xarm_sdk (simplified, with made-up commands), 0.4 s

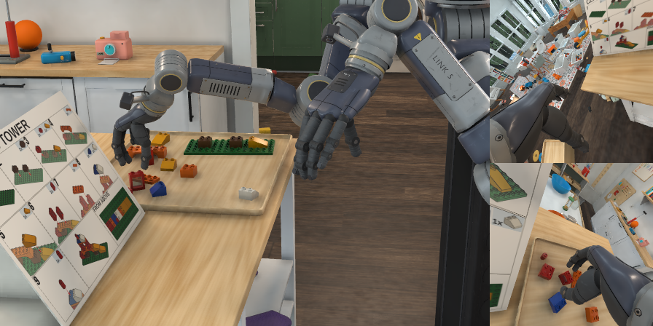R 633 -151 82, -1 -1 -100, 65 -76 0, 41, tips 16 19 125, 24 75 126, 6 75 125, -10 40 66, -22 39 60. L 369 346 231, 1 0 -100, -91 -42 -1, 96, tips 15 12 123, 21 -106 124, 4 -106 125, -13 -107 122, -28 -104 102. Base. Camera 714 1312 617, -20 -91 -36, -97 23 -4
right.set_servo_cartesian([633.5, -151.0, 81.8, 180.0, 0.5, 40.3])
right.set_gripper_position(365)
right.move_thumb(15.5, 18.8, 124.6)
right.move_index(24.1, 75.3, 125.8)
right.move_middle(5.8, 74.8, 125.1)
right.move_ring(-9.8, 40.0, 65.8)
right.move_little(-21.6, 38.7, 59.9)
left.set_servo_cartesian([368.9, 345.5, 231.4, -179.7, 0.0, -65.0])
left.set_gripper_position(850)
left.move_thumb(15.0, 12.0, 123.1)
left.move_index(21.1, -105.7, 124.2)
left.move_middle(4.0, -106.2, 125.3)
left.move_ring(-12.5, -106.9, 121.5)
left.move_little(-28.2, -104.4, 102.2)
base.move(0.0, 0.0, 0.0)

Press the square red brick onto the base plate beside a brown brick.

right.set_servo_cartesian([666.0, -131.0, 59.5, 179.8, 0.0, 46.1])
right.set_gripper_position(368)
right.move_thumb(15.4, 18.9, 124.6)
right.move_index(24.2, 76.3, 125.8)
right.move_middle(5.8, 74.6, 125.1)
right.move_ring(-9.8, 39.9, 65.8)
right.move_little(-21.4, 38.7, 59.9)
left.set_servo_cartesian([368.8, 345.4, 231.4, -179.7, 0.0, -65.0])
